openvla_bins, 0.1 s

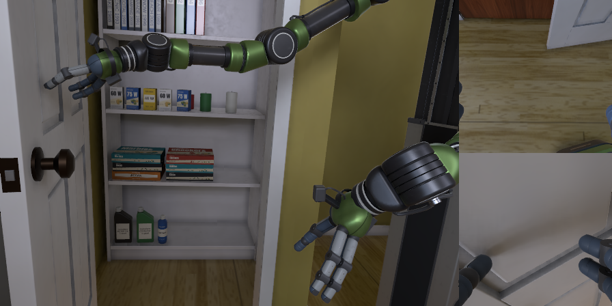R -394 -156 781, -89 44 9, 9 -3 100, 80, tips 0 -49 146, 12 47 147, -12 47 147. L 144 198 578, -58 80 14, -3 -19 98, 126, tips 0 75 145, 12 -74 147, -12 -74 147. Camera 1262, 5 -97 -23

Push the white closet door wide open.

124 122 125 128 128 130 160 128 128 128 128 128 128 128 128 128 128 128 128 128 128 128 255 128 128 128 128 128 128 128 128 128
